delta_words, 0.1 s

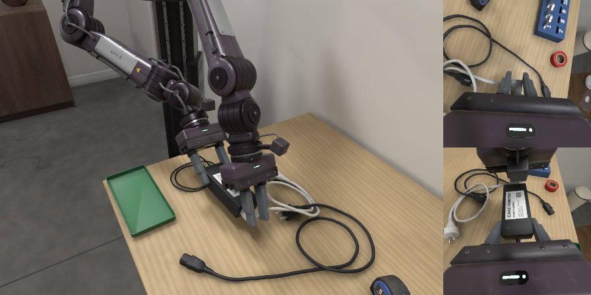R -7 506 549, 39 62 -68, -78 -18 -60, 59. L 78 503 423, 19 85 -49, -78 -17 -60, 24. Camera 606, 1 61 79, 100 -1 0

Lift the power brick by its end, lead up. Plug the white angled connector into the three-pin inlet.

R right 8 up 3 near 12 tipaway 0 close 10 L left 15 down 4 away 16 tipaway 3 cw 1 tipleft 2 close 24
